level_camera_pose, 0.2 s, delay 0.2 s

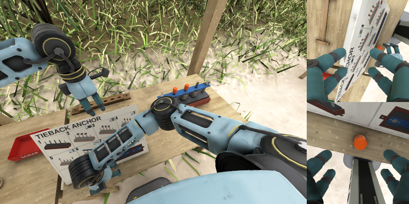R -205 605 55, 0 100 1, 80 0 60, 81, tips 19 -49 131, 19 49 131, -19 48 131, -19 -48 131. L -215 327 252, 0 100 0, 61 0 -79, 37, tips 18 26 131, 19 -27 131, -19 -26 131, -19 26 131. Base. Camera 676, 0 77 64, 100 0 0
R449651264500600501580500560081t500500500i500500500m500500500r500500500 L446582313500600500561500421037t500500500i500500500m500500500r500500500 B500500500

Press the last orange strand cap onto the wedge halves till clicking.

R449660266500600501580499560051t500517501i500485500m500483500r500515500 L446582313500600500561500420037
